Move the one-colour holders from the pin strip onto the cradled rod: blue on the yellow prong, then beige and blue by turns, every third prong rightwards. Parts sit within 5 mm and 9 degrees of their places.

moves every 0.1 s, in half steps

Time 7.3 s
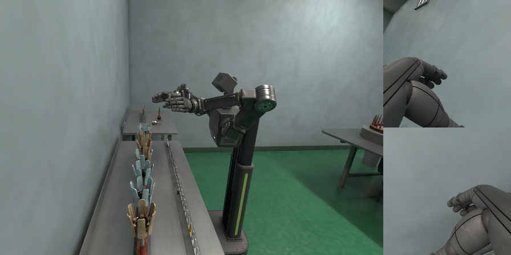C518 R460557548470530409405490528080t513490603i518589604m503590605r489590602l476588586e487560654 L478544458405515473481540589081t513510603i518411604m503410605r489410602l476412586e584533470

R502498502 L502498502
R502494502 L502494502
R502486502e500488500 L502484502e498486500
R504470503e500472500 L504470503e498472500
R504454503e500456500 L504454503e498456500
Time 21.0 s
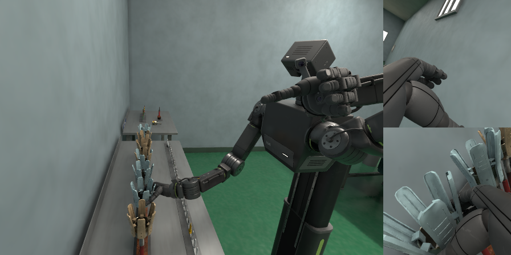C518 R461636426419537455452500588070t513493604i517576605m503576605r490576602l477576591e562619477 L534508317408515465473540587081t513510603i518411604m503410605r489410602l476412586e639496338

R502480502t501542500i500476497m500486498r500494500l500495501
R502456502m500486498l500495500
R502422502t501537499m500485498r500493500l499497499
R506400503i499476497
R525398506500490500500m501485498e501504520
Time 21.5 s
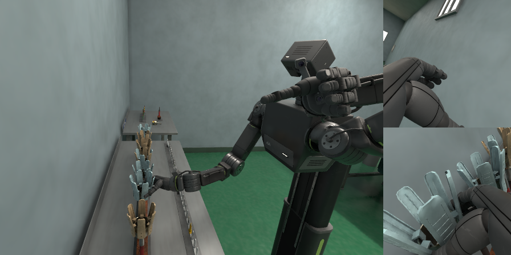C518 R461626426419537455452500588065t513498605i517575605m503575605r489576602l477568592e562619477 L534508317408515465473540587081t513510603i518411604m503410605r489410602l476412586e639496338

R549418509500480500500r501493500e516514545
R575464514498468502500t500537499e528522587
R593508517498460502500e537522612
R602542518498456500500t499537499e556522619
R606556519498454498500i500476497
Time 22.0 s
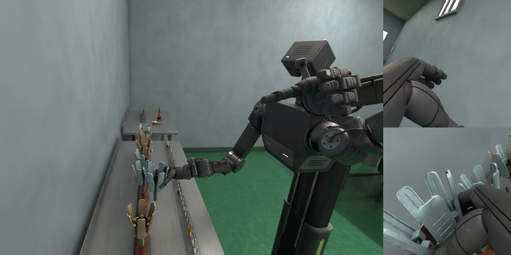C518 R476619428430537439434501575065t513497605i517575605m503575605r489575602l477569591e568623494 L534508317408515465473540587081t513510603i518411604m503410605r489410602l476412586e639496338

R609558517498454500500
R607558517498454500500
R607558515498454500500i500476497
R607560515498454498500t500537499e548478604
R603566516498456498500
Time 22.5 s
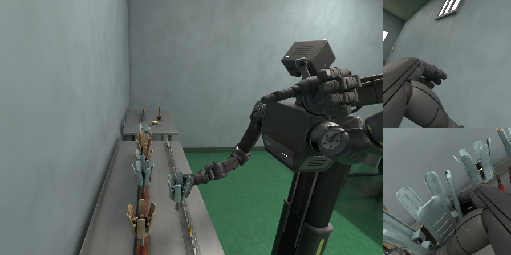C518 R499631430454537419413502550065t513497605i517575605m503575605r490576602l477569591e582622515 L534508317408515465473540587081t513510603i518411604m503410605r489410602l476412586e639496338

R591572515498460498500
R565574511498470500500
R539568508498482500500
R520546505t499536499
R508524501
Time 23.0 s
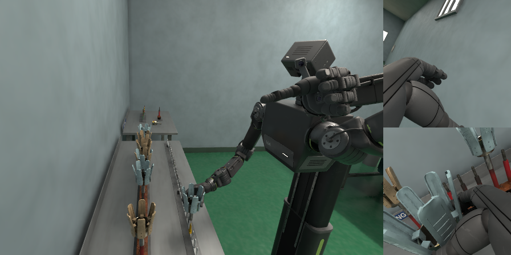C518 R512645432471536411405503532065t513497605i517575605m503575605r490576602l477569591e590620523 L534508317408515465473540587081t513510603i518411604m503410605r489410602l476412586e639496338

Ri500476497
hold
R502498502
hold
hold
R502504502500498498500
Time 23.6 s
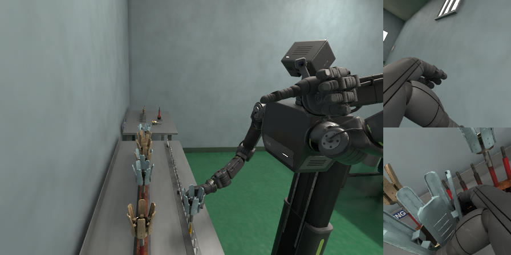C518 R513646432471536411405503532065t512497605i517575605m503575605r490576602l477569591e591621523 L534508317408515465473540587081t513510603i518411604m503410605r489410602l476412586e639496338

R502512502500496498500
R502520502t500536499
R502530502
R502542502e517510478
R502552500e525514469
